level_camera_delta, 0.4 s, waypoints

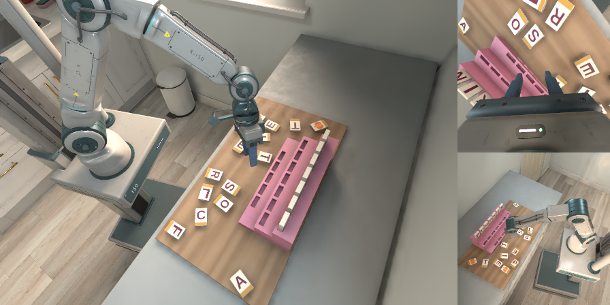R -4 603 383, 3 94 -34, -30 34 89, 47. Base. Camera 718, -9 83 55, 99 11 0

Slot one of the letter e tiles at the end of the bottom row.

R482543599489464564500 B500500500
